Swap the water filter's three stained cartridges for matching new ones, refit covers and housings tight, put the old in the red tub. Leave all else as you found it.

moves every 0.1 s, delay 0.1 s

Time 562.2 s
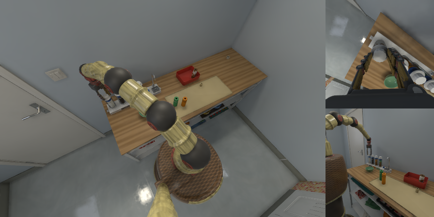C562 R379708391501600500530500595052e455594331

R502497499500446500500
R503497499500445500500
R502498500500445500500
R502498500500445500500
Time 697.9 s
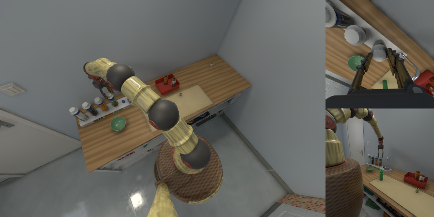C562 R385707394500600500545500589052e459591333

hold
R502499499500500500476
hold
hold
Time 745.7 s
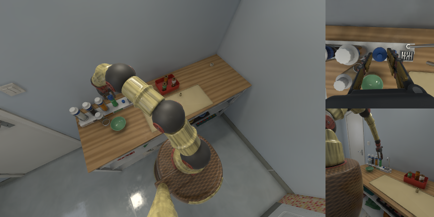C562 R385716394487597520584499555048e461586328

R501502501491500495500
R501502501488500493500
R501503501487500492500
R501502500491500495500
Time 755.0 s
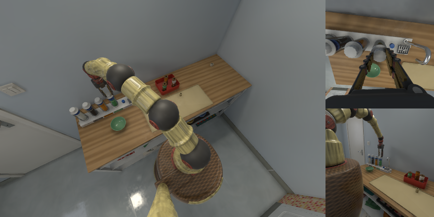C562 R385706394501600500579499561039e459591333

R501500500500510500500
R501500500500519500500
R501500500500527501500
R501500500500529501500
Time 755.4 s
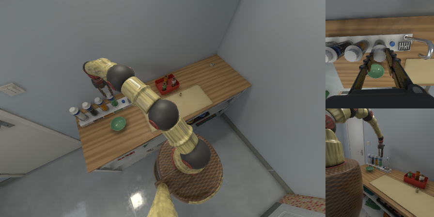C562 R385706395501600500592499539039e458592333

R501500500500519500500
hold
hold
hold
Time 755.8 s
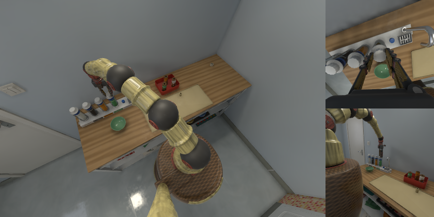C562 R384706395501600500597499523039e458592334

R501500499500523501500
R501500499500547501500
R501499499500555501500
R501499499500555501500
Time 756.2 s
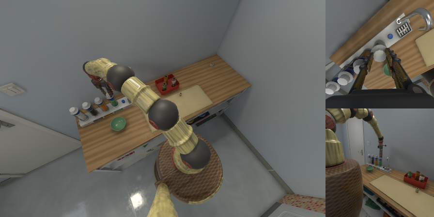C562 R385706394501600500595499470039e458592333

R501499499500556501500
R501499499500556501500
R501499499500556501500
R501499499500556501500
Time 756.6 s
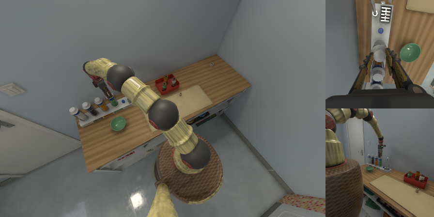C562 R385706394501600499541499409039e458592333

R501499499500556501500
R501498499500556501500
R501498499500556501500
R501498499500556501500
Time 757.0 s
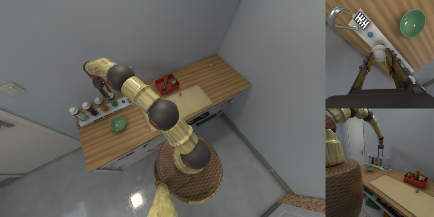C562 R385706394500600499460499408039e458592333

R501498499500556501500
R500498499500556501500
R500498499500556501500
R500498499500555501500
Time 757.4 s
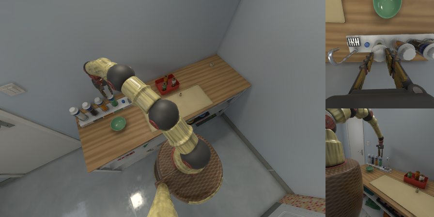C562 R385706394500600500405500468039e458592333

R500498499500555501500
R500498500500556501500
R500498500500556501500
R500498500500556501500
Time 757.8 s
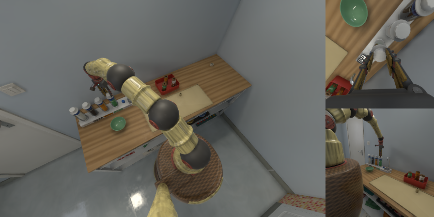C562 R385707394500600500412500548039e458591333

R500498500500556501500
R500498500500556501500
R501498500500556501500
R501498500500556500500
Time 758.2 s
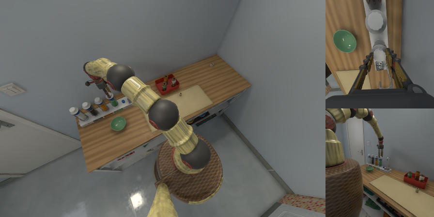C562 R385707394500600500477500597039e458591333

R501498500500556500500
R501499500500552501512
R501499500500533501500
hold
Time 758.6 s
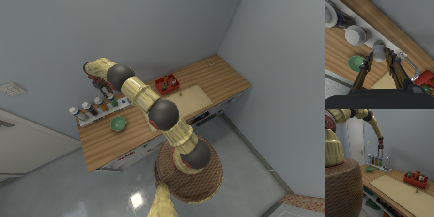C562 R385707395500600500545500589039e458592333

hold
R501498499500500500500
hold
R502497498500496500500
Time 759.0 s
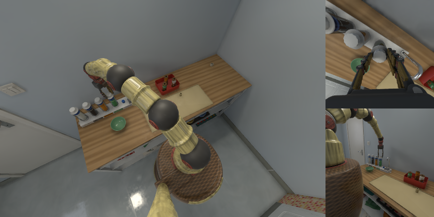C562 R385707394501600500546500589051e459592333

R503497499500477500500
R502498500500456500500
R502498500500447500500
R502498499500445500500
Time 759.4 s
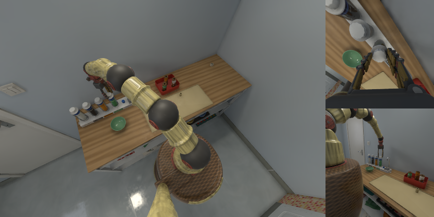C562 R385707394501600500493500600051e458592333

R502498499500445501500
R501498499500445501500
R502497499501445500500
R502497499501444500500
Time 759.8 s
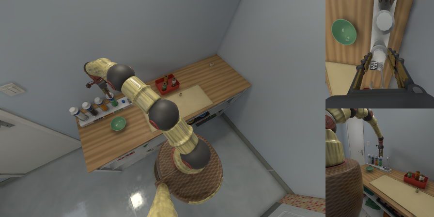C562 R385707394500600501422499562051e459591333

R502498499500444500500
R502499500500445500500
R502498500500445500500
R502497500500445500500
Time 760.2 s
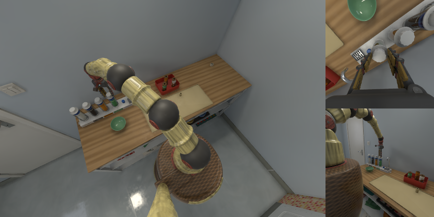C562 R385707394499600500401499483051e459591333

R502498499500445500500
R501498499501445500500
R501498499501445500500
R502498499500445500500
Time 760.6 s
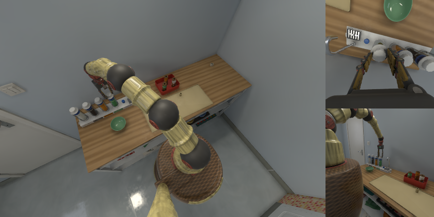C562 R385707394500600500446500416051e459591333

R502498500500445500500
R502498500500445500500
R502498499501445500500
R502498499501445500500
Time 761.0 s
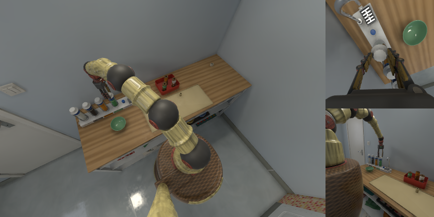C562 R385707394500600499526499404051e459592333

R502498499500445500500
R502498499500445500500
R502498499500445500500
R502498499500445500500
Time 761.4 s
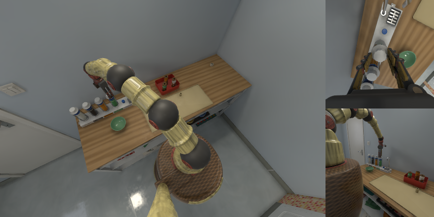C562 R385707394501600500589499455051e458592333

R501498499500444500500
R502498499500444500500
R502498499500445500500
R502498499500449501500
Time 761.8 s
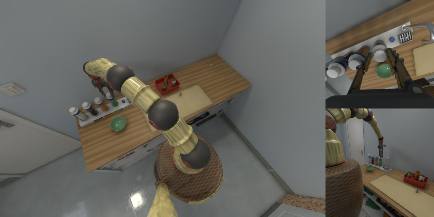C562 R385707394501600500593499536051e458592333

R502498499500468501500
hold
hold
R501497500501500500476
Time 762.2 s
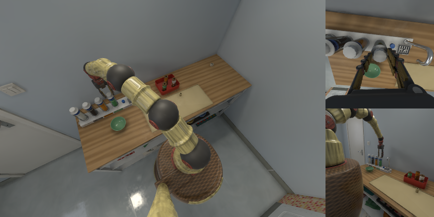C562 R385707394500600500579500561051e458592333

hold
R502498499500500500500
hold
hold
